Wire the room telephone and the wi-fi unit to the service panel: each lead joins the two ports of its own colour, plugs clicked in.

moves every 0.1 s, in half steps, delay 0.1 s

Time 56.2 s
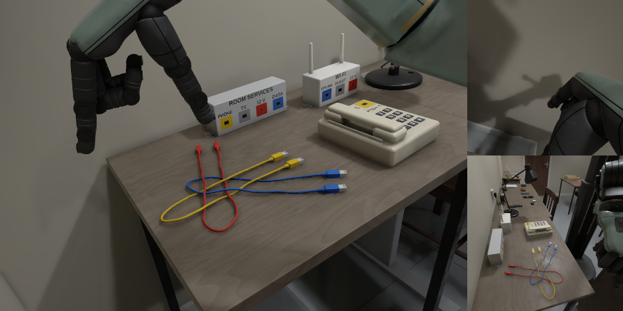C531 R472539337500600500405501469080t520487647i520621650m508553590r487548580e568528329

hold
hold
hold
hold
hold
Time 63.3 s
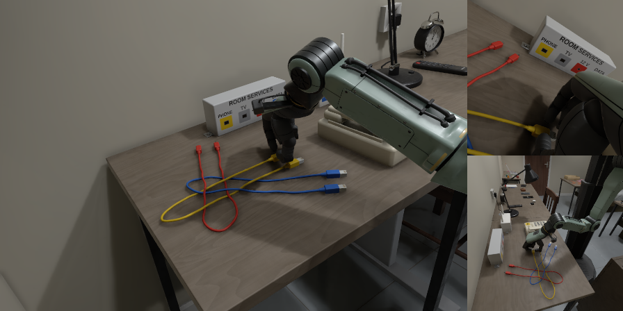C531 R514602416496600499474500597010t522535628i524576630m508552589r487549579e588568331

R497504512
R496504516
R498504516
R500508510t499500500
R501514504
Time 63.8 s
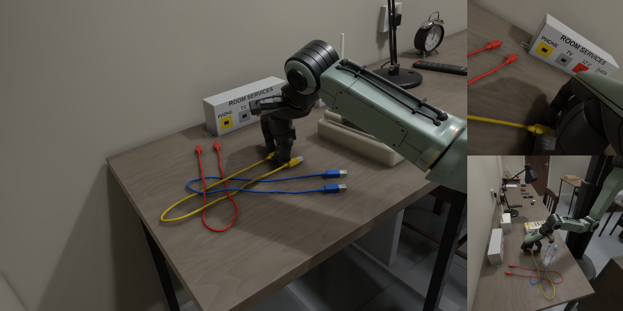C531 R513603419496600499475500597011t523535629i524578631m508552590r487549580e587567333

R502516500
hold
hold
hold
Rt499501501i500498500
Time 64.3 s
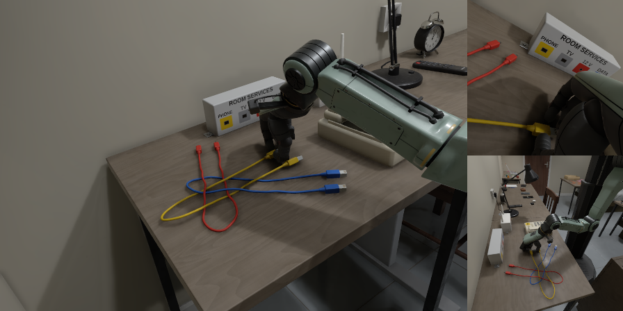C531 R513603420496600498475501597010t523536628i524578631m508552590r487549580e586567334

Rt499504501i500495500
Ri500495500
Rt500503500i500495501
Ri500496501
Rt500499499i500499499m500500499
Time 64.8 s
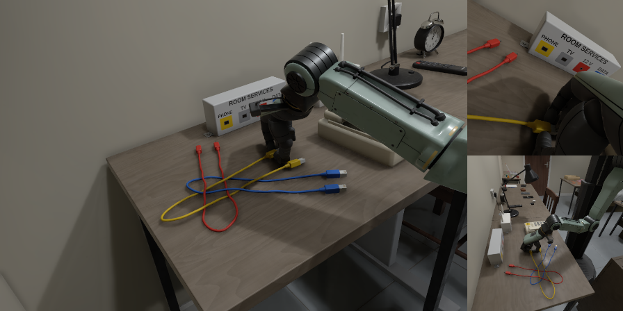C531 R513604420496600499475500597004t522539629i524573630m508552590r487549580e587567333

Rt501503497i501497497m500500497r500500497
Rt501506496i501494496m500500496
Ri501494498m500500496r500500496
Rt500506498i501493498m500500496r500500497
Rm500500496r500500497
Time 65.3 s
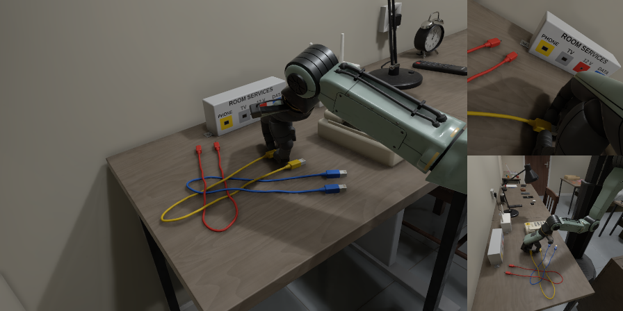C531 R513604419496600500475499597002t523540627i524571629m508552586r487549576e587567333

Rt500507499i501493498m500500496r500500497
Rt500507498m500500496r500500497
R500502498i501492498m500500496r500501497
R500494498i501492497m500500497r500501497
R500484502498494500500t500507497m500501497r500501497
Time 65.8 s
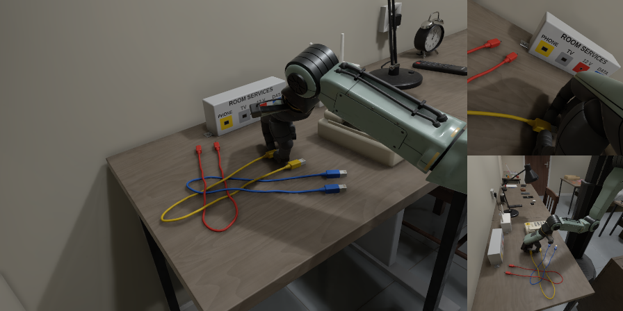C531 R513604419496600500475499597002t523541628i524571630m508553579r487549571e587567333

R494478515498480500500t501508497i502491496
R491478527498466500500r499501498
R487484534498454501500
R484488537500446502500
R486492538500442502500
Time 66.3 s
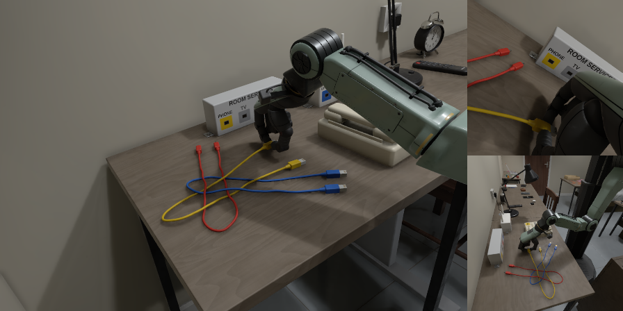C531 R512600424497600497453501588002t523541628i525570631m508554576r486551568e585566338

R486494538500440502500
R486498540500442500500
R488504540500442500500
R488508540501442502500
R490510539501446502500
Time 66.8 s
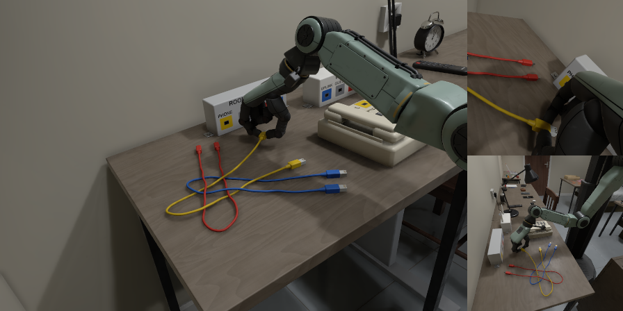C531 R508599435499600496413501550002t523541628i525570631m508554576r486551567e580560354

R494514532502458500500
R497518522502470500500
R498520510500484500500
R499516504
R502508500
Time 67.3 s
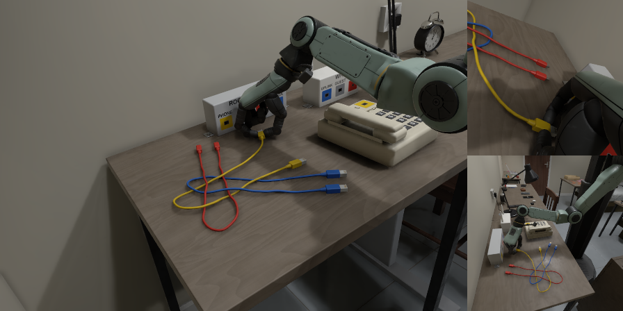C531 R506603442500600496401501517002t523541628i525570631m508554576r486551567e576553368

R502504500
hold
hold
hold
Rt500505498i501494497
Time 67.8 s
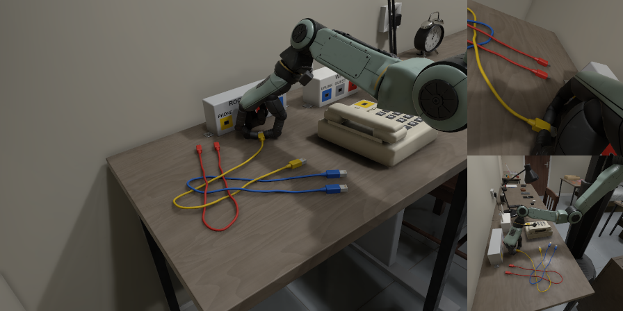C531 R506604442499600496401500516002t524540628i525570630m508554576r486551567e576552368

Rt500502499i500498499
Rt500499500i500501500
hold
Rt500499500
Ri500502501
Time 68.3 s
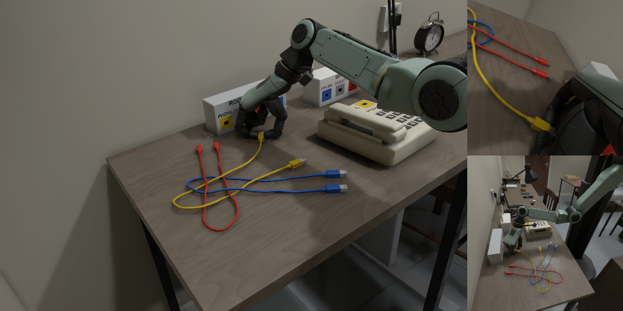C531 R506604442500600496401500516004t524539628i525570630m508554576r486551567e576552368

Rt500496500i500504500
Rt499494501i498508501m500499504r500499504
Rt499494501i498509501m500500507r500499506
Rt498496501i497508501m500500507r501499506
R500502498500500500500t498497501m500500507r501499506
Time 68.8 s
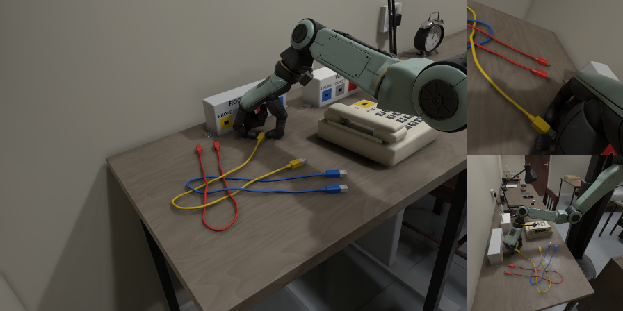C531 R506604442500600496401500517013t523533628i524577630m508553581r486550572e576552368

Rt499499500i499501501m500499507r500499507
R500500500t500504499i500496500m500500504r500499504
R500488500t501507498i501493498m500500498r500500498
R500476500500504500500t501509497i501492497
R500472498500518502500t501507498i501494498m500500496r500500496
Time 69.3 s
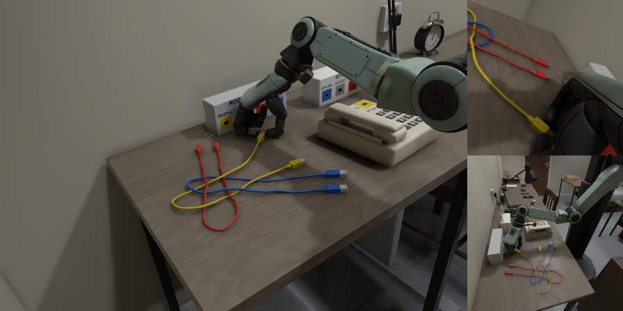C531 R506602442499600496401500517007t522537627i524574629m508553586r487549577e576553368

R501476496499532504500t500496502i499504502m500500503r500499504
R501480496497548505500i499506503m500500503
R501484496496560507500r500500504
R504486493498562510500m500500502
R505488489498562510500
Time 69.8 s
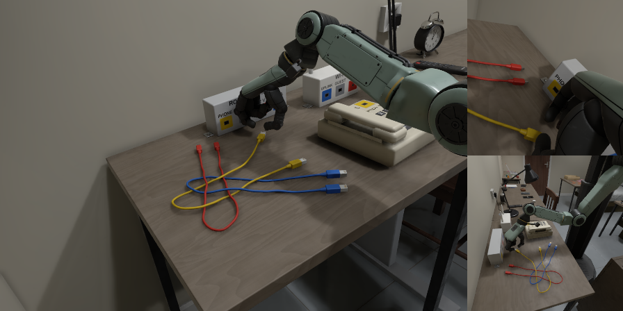C531 R506597441493600495416496555010t523535628i524577630m508552588r487548580e579558360

R503488488498562510500
R503490488498562510500
R503492488498560510500
R503494486499558512500
R503494486501558513500
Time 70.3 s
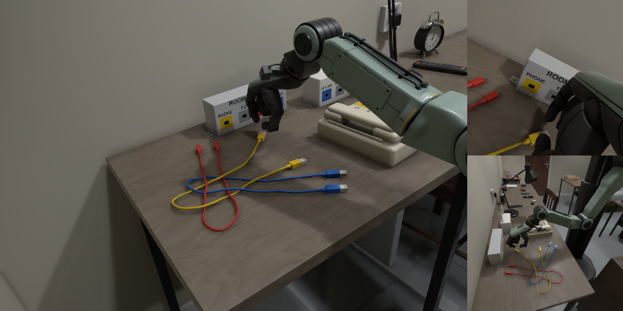C531 R507593439481598501461492592011t523535628i524577630m508552589r487548580e582563346

R506494485500558510500
R504496484500558510500
R503496486501558513500
R503498486501560513500
R504498484501562513500
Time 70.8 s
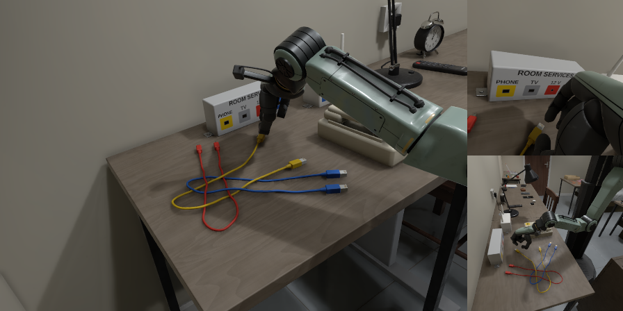C531 R508592435473595514516490598011t523535628i524577630m508552589r487548580e582565339

R501500486503564511500
R499502487505564512500
R499504487505564512500
R501504488503562513500
R500506490505562514500
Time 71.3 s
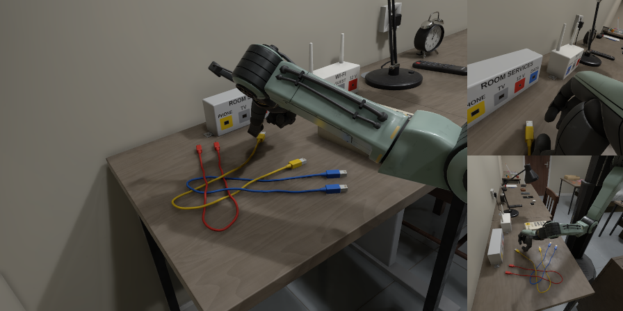C531 R509592433476591535570492571011t523535628i524577630m508552589r487548580e573563339

R500506492505564512500
R498506493506562510500
R497508497506554510500
R496508499504542507500
R500504500503530505500
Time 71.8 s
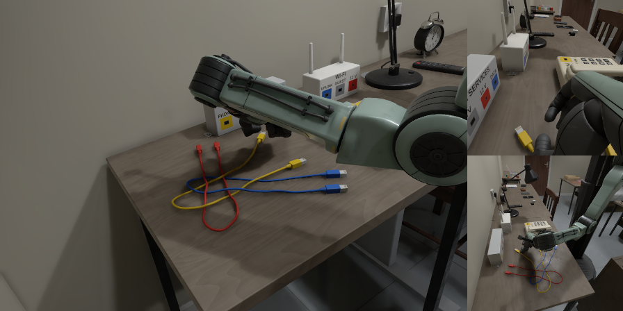C531 R509593432489585551597498523011t523535628i524577630m508552589r487548580e559556345

R500502500501516502500
R500500500
hold
hold
hold
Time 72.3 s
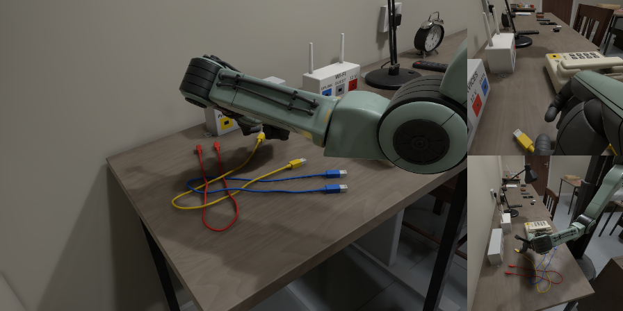C531 R509593432493584553599500513011t523535628i524577630m508552589r487548580e555553348

R496506507498506500500
R492512515498512501500
R488518522500516502500
R485524527500520500500
R487526526498520500500
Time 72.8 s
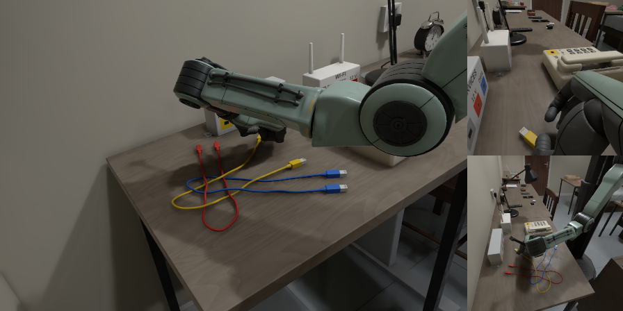C531 R507597435498585553600500503011t523535628i524577630m508552589r487548580e550549352

R491528520498516500500
R495530513500510502500
R497524503
R500516498500502500500
hold
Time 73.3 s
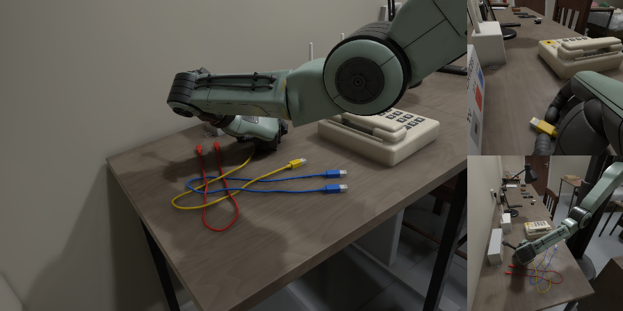C531 R506604439504585553600500492011t523535628i524577630m508552589r487548580e541538360

hold
R500506500
Rt499500501
hold
Rt499503500i500497500
Rt499504500i500495500
hold
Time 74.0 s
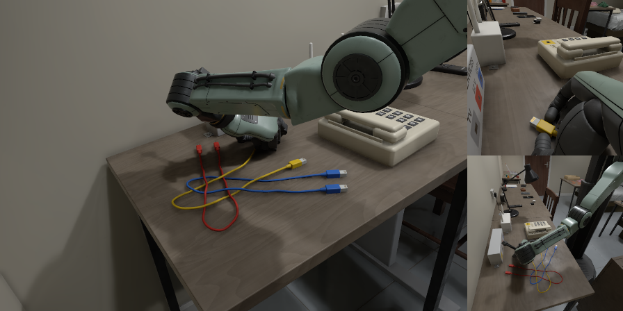C531 R506604439504585553600500492009t523536628i524576630m508552589r487548580e540537360

Rt499503500i500495500
Ri500495500
Rt499499500i500498500
Rt500500499i501498498m500500499r500500499
Rt500504498i501496497m500500496r500500496
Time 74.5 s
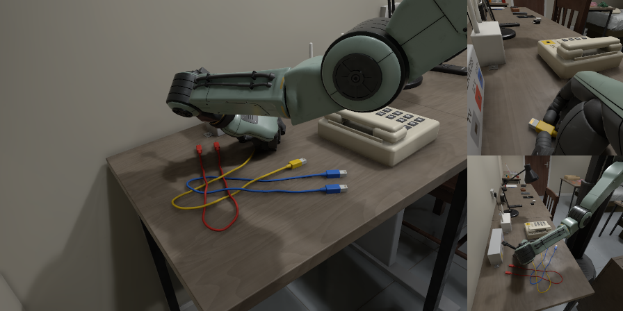C531 R506604439504585553600500492004t523538628i524571631m508552589r487548580e540537361

Rt500507497i501493496
Rm500500496r500500496
Rt500507498i501493498m500500496r500500496
Rt501507498m500500496
Ri501492497m500500496r500501497
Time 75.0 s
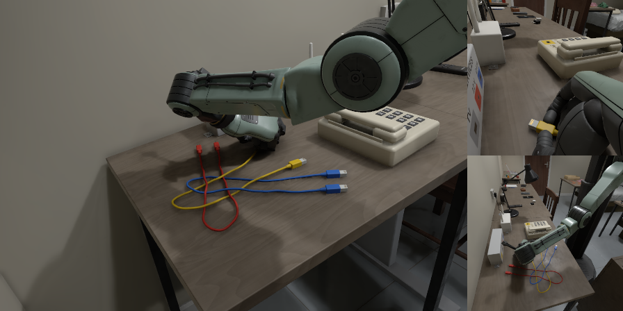C531 R506604439504585552600500492002t522540627i524570630m508552583r486549574e540537361

Rt501507498m500500496r500501497
hold
R500498500t502512496i503488494m500501497r500501497
R500486500t502516493i503485491r500501497
R494474500500490500500t502514494i502486492m500501498
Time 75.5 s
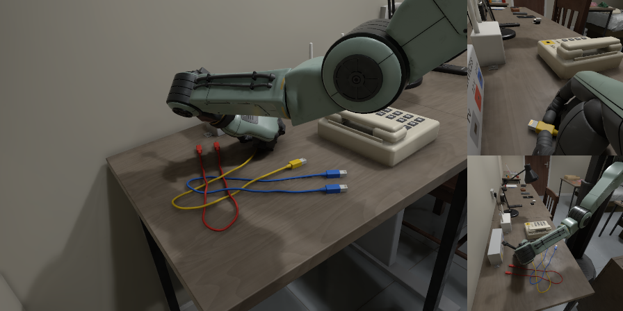C531 R506603439504585552600500492002t522540628i526569631m508553577r486550570e541537360

R485468500499472498500t502510496i501489494m500501498r500501498
R473472501499456496500t502508497i502491495
R460480504501446496500r500501499
R457490508501444496500t502510496i502489494
R460500511500448498500t502512495i502488493
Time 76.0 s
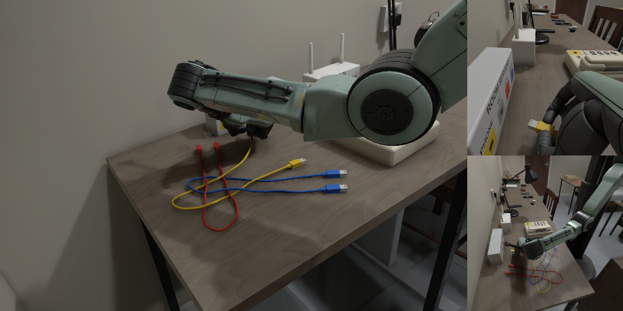C531 R498597440488586550596498527002t523540628i525569631m508554575r486552567e547546354

R470504511500458498500t502514494i503486492
R483504510500472498500t502515493i503485491
R490504508500484500500t502514494i503485492
Rt502512495i502487493
Rt502508497i501491495
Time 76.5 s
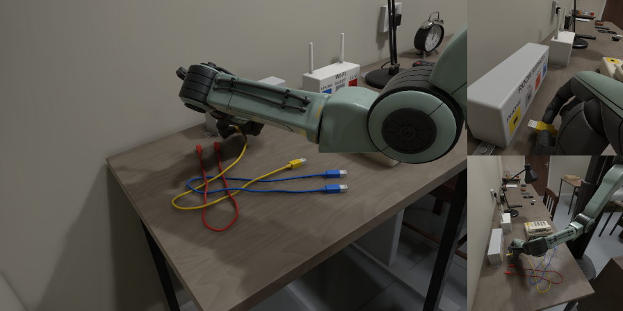C531 R492598442476586544585496553002t522541628i527569631m508554575r486552567e553551350

Rt502507497i499492495
Rt502507497
hold
hold
R497498505500498500500
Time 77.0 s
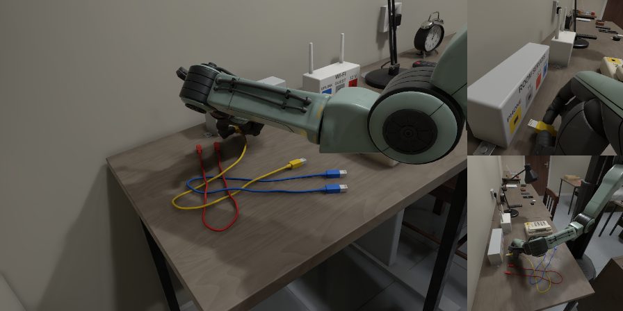C531 R492598442476586545585496553003t523540628i525569631m508554575r486552567e553551350

R492498515499498498500
R489498520499498498500
R489498520499498498500
R490498514
R494498509
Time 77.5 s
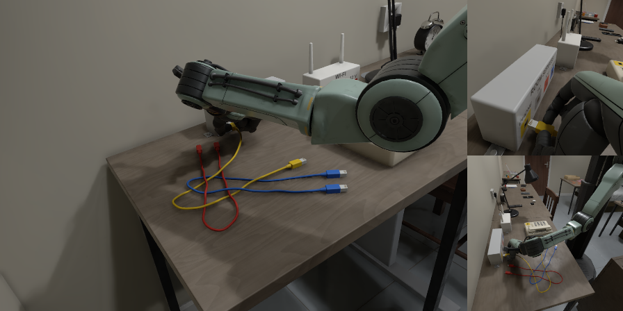C531 R489597447477587543584495554003t523540628i525569631m508554575r486552567e550548353

R496500507
R497500505
R497500505t502509497i501491495m500500501
Rt502508497i501492496
Rt502510496i502490495
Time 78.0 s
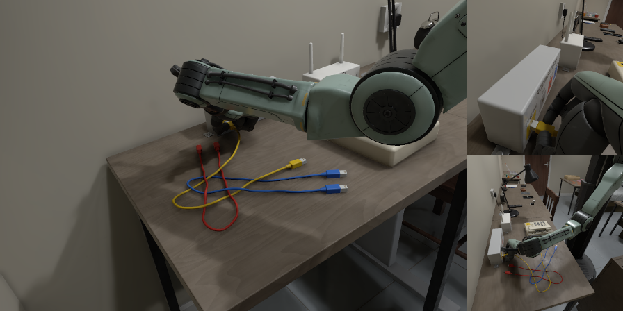C531 R488597448477587543584495554003t523540628i524569631m508554576r486552567e548546354

Rt502512496i502489494
Rt503514494i503486492
R499500504t504519491i504482489
R496500509500504500500t504521489i504480487
R493500513500508500500
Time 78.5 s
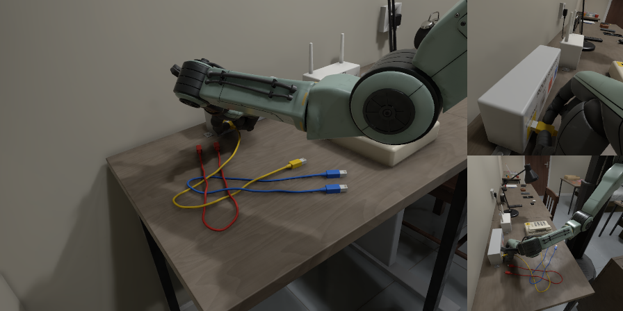C531 R488597448477587544584495554002t522540628i525569631m508554576r486552567e548546355

R493502513500512500500
R490500514500510500500
R490500516500506500500
R490500514
R490500516
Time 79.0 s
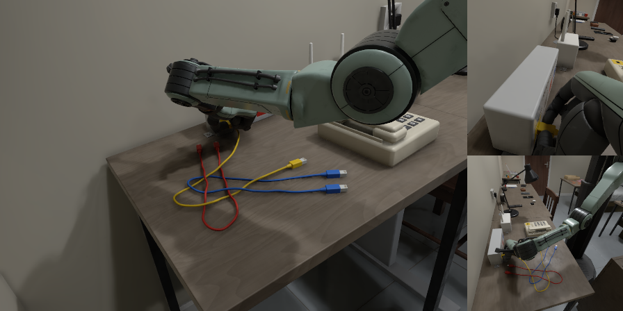C531 R487597450481587545588495547002t522540628i525569631m508554576r486552567e543540358

R489500518500500502500
Rt504521490
hold
hold
R492500515
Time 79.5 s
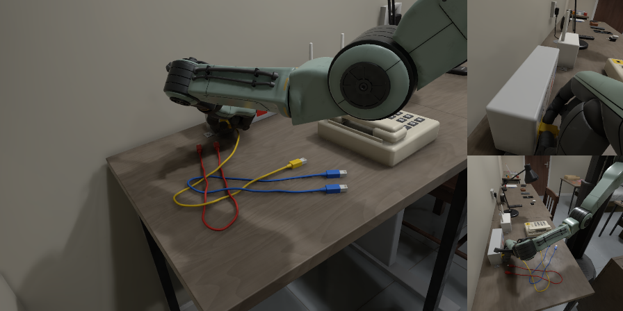C531 R486597451480587545588496547002t519541627i525569631m508554576r486552567e542539359

hold
R495502511500494500500
R499502506500488500500
R501502502498488500500
R502502499498490500500
R502502500
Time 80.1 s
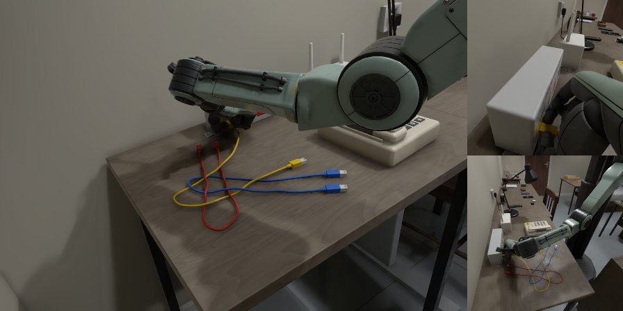C531 R486597451477587544585496553002t520540628i525569631m508554576r486552567e545542357

hold
R500502502500502500500
hold
hold
Rt503516492i502484491
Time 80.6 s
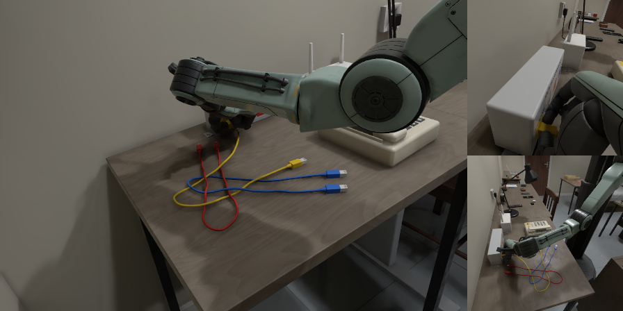C531 R487597451477587544585496553002t520540628i525569631m508554576r486552567e546543357

Rt501506498i501494497
R497498505t498500500i497501500
Rt497499500
Ri499501500
Rt501499500i500501500
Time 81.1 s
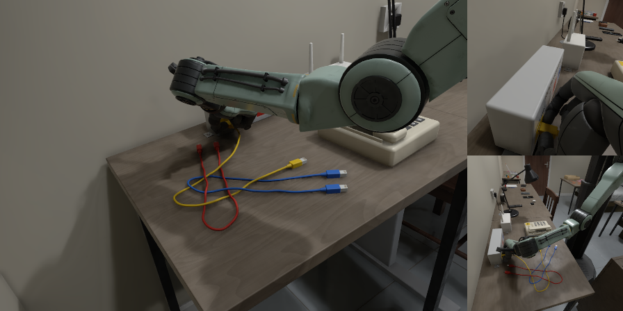C531 R487597451477587543585496553004t519539628i525570631m508554576r486552567e546543357

Rt500497500i499504500
Rt501493501i498509499m500499504r500499504
Rt502494500i498509499m500498508r500497507
Rt502498500i498507499m500498509r500497508
Rt501502500i499500500m500500507r500499507
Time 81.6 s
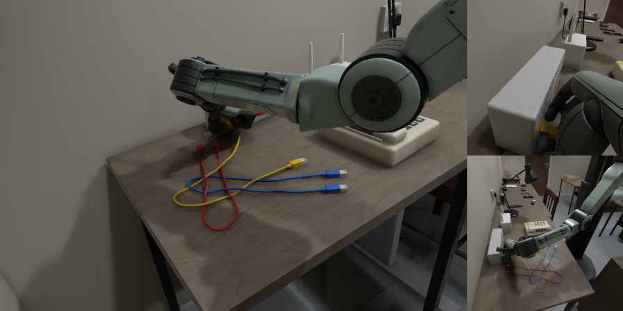C531 R486597451477587543585496553014t521532628i523579630m508552582r486549572e546543357

Rm500500505r500500505
R500498498r500500503
R503490495i500499500m500500502r500500502
R507480487500498498500
R516474475499492496500
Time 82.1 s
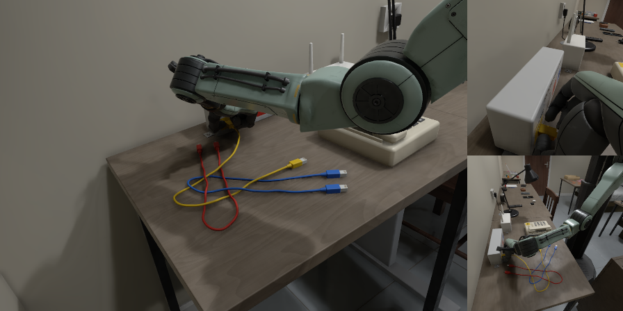C531 R487596450477587543585496553011t522535629i523578630m508552589r486549579e546543357

R528474464496484493500
R538480454494478492500
R547488446492476490500
R549492442493476488500
R555494435493476488500
